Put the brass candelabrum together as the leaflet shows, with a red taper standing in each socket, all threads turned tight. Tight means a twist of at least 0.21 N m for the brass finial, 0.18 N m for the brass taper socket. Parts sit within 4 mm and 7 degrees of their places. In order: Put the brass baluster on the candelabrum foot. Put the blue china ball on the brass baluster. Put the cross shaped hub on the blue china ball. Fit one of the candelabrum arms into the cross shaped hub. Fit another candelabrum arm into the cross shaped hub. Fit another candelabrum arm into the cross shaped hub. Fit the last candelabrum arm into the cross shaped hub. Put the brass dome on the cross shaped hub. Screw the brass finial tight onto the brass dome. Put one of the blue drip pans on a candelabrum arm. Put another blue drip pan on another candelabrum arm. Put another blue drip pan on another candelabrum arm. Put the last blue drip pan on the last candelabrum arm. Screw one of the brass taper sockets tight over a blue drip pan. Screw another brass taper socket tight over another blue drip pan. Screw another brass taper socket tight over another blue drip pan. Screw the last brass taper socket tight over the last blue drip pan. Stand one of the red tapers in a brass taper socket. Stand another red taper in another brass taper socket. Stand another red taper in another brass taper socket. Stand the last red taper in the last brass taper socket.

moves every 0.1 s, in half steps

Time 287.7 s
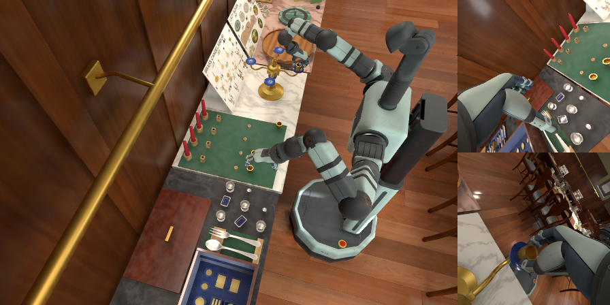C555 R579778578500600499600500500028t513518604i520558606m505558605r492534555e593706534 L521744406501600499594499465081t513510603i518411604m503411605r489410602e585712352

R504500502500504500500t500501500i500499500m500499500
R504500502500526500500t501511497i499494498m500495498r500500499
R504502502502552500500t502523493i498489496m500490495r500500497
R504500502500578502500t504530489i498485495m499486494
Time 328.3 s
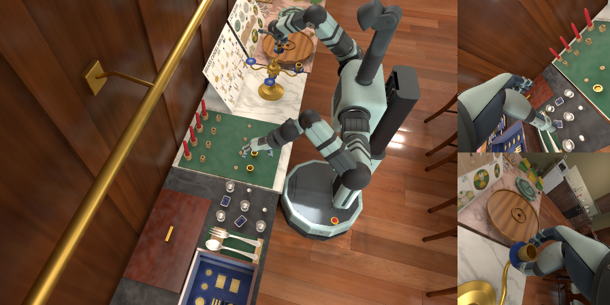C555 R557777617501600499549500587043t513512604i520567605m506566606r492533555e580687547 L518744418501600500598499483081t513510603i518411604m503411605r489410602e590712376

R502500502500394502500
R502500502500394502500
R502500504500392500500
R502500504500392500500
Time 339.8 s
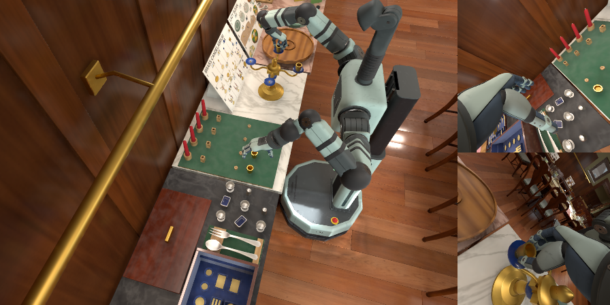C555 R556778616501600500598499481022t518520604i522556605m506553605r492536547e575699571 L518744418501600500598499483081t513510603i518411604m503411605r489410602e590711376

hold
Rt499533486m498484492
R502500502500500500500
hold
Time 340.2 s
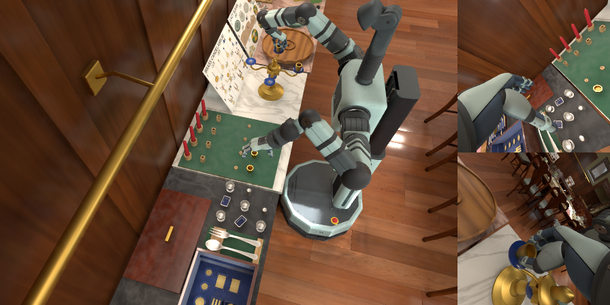C555 R556778616501600500598499481022t516521604i522556605m504553605r492536547e575699571 L518744418501600499598499483081t513510603i518411604m503411605r489410602e590711376

R502500498
hold
R502500500t500523492i497488496m500489495
R504498502t500505499i499497499m500497499
R504498504502498500500t500499500i500501500m500501500
hold
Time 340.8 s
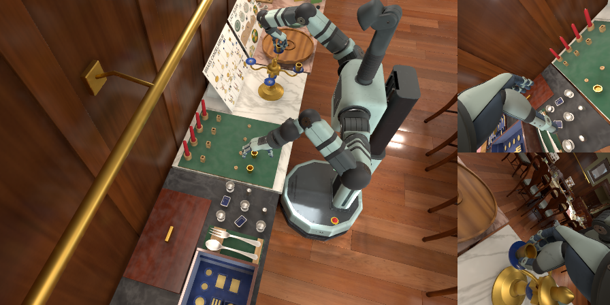C555 R557778617501600500598499482024t516519605i522557605m504554605r492536547e574699571 L518744418501600500598499483081t513510603i518411604m503411605r489410602e590711376

Rt501500500i500501500m500501500
Ri500501500m500501500
Rt500497500i500504500m500504500
Rt499494500i499506500m501508500r500499503
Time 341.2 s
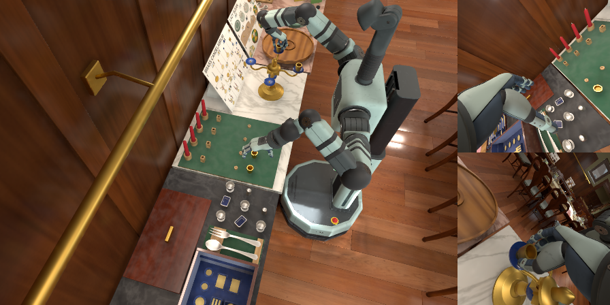C555 R557778617501600501598499482030t516517605i522560605m504558605r492536547e574699571 L518744418501600499598499483081t513510603i518411604m503411605r489410602e590711376

Rt498493500i499508500m501512500r500499504
R502500500500496502500t497496500i499505500m501508500r500499504
R502500502500484500500i499503500m501503500r500499505
R502498502500454500500r500499504
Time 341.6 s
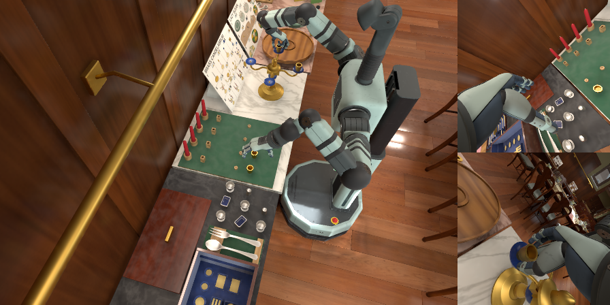C555 R557778617501600501600499492043t513511605i521567605m505567605r492534553e574699570 L518744418501600499598499483081t513510603i518411604m503411605r489410602e590711376

R502498502500430500500i499500500r500499504
R504496502500420500500
R504498502500422500500
R502498502502436500500
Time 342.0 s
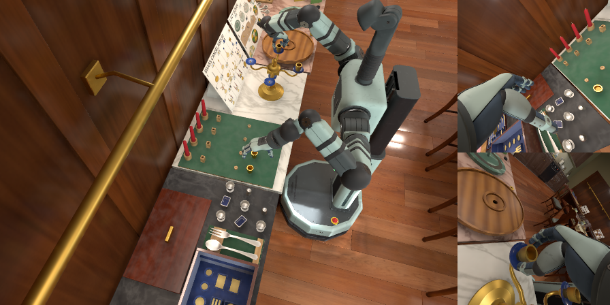C555 R557778618500600501588499548043t513511605i520567605m505566605r492534556e575693558 L518744418501600500598499483081t513510603i518411604m503411605r489410602e590711376

R502500502500454500500
R502500502500476500500
hold
R502500502500500502500
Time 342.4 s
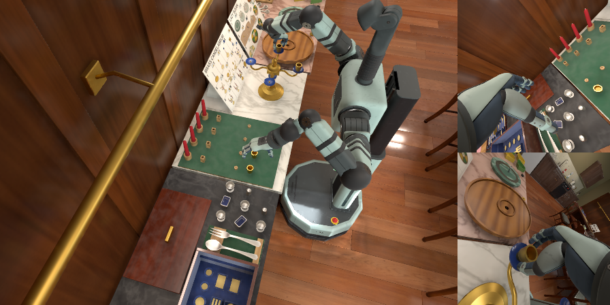C555 R557777618500600501579499561043t513511605i520567605m505566605r492534556e576691553 L518744418501600500598499483081t513510603i518411604m503411605r489410602e590711376

hold
hold
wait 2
R502500502
R504500504
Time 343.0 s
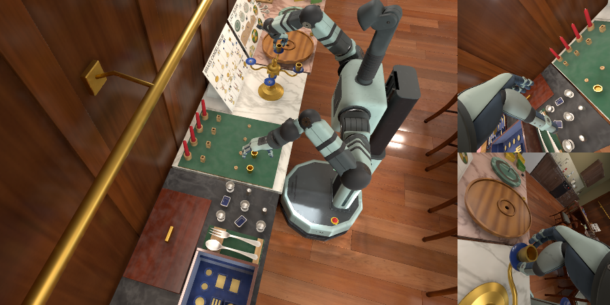C555 R557778618500600501579500561043t513511605i520567605m505566605r492534556e576691553 L518744418501600500598499483081t513510603i518411604m503411605r489410602e590711376

hold
hold
R500500498t500501500i500499500
R500500496498502498500t500505500i500496500m500496500
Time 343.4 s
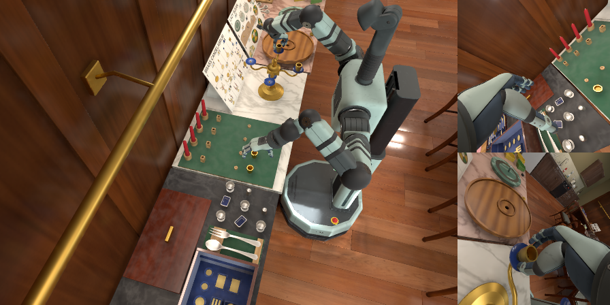C555 R557778618500600501580500561042t513512605i520566605m505566605r492534556e576691553 L518744418501600500598499483081t513510603i518411604m503411605r489410602e590711376

Ri500495500m500495500
Rt500505500i500495500m500495500
Rt500505500i500494500m500495500
Rt500505500i500494500m500495500
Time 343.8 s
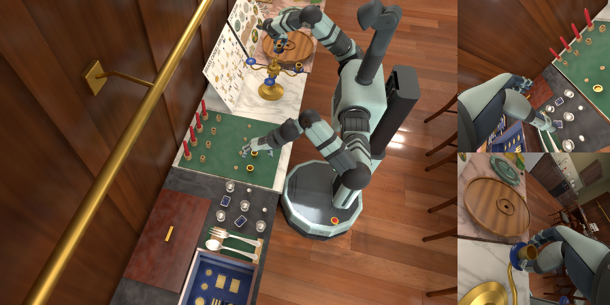C555 R557778617501600500580499560029t513518605i520559606m505560605r492534556e576691553 L518744418501600500598499483081t513510603i518411604m503411605r489410602e590711376

Rt500505500i500494500m500495500
R502498500500502500500t499500500i500499500m500495500
R502498500500508500500t500507498i499496499m500497499
R502500500500514500500t501521494i499490497m499492497r500500498
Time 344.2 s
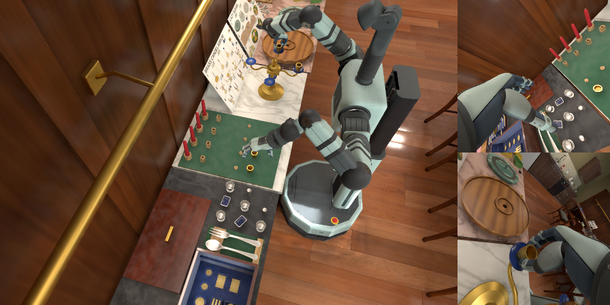C555 R557778617501600500582499557026t512519605i520557606m505557606r492534556e576691554 L518744418501600500598499483081t513510603i518411604m503411605r489410602e590711376

R502500500500522500500t503532488i498484495m499487494
R502498500500530500500t503525492i498487496m500489495r500500497
R502500500500532500500t505526490i498485495m500487494
R502500500500530500500t507529489i497484495m499484494r500500498
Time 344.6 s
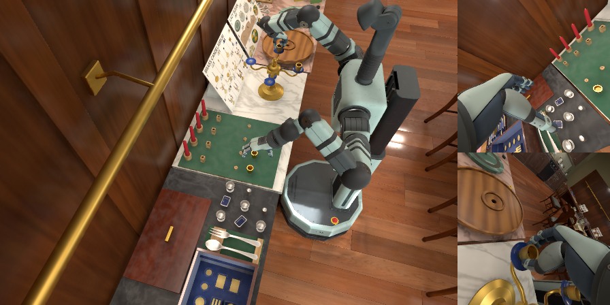C555 R556778618501600500592499538023t508522604i521556605m506558605r492534552e574694558 L518744418501600499598499483081t513510603i518411604m503411605r489410602e590711376

R502498500500524502500t509532487i497482494m499482493r500500498
R502498500500498500500t511533486m499481492r500500498
Rt512533485r500500498
R502498498t513534485r500500498
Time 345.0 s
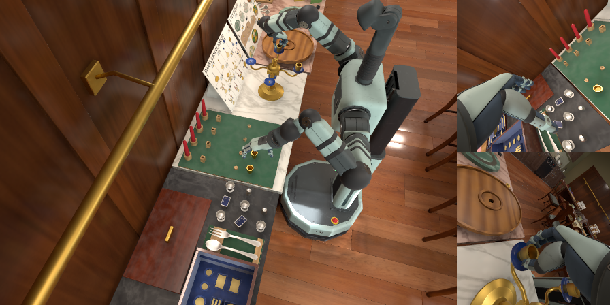C555 R556778618501600501593499537022t508522604i522555605m505558605r492534550e574694559 L518744418501600500598499483081t513510603i518411604m503411605r489410602e590711376

hold
Ri496482493r500501498
hold
hold
Rt513534484r500501499
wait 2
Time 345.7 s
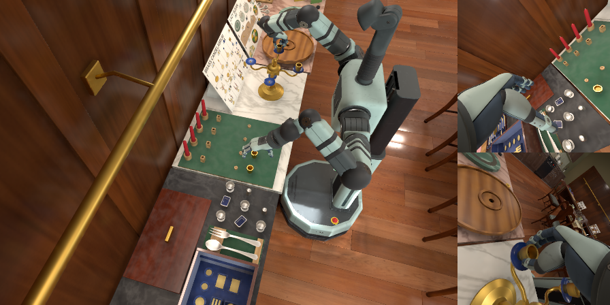C555 R556778617501600500593499537022t509522604i522555605m505558605r492536547e574694559 L518744418501600500598499483081t513510603i518411604m503411605r489410602e590711376

hold
R502500500500506500500t514534484i495481492r500501500
R502500500500510500500
R502500500500510500500
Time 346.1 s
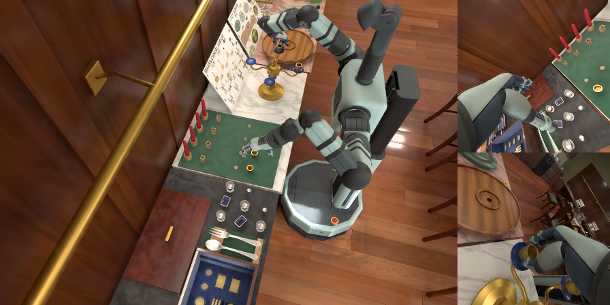C555 R557778617502600500594498534022t510522604i521556605m505558605r492536547e574695559 L518744418501600500598499483081t513510603i518411604m503411605r489410602e590711376

R500498500500510502500
hold
R502500500500504500500
hold
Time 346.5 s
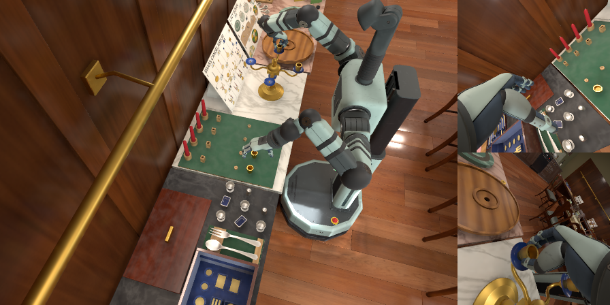C555 R557778618501600501595499531023t510522604i520556605m505558605r492536547e574695560 L518744418501600500598499483081t513510603i518411604m503411605r489410602e590711376

Rt515534483
hold
hold
Rt507518494i498489497m500490496
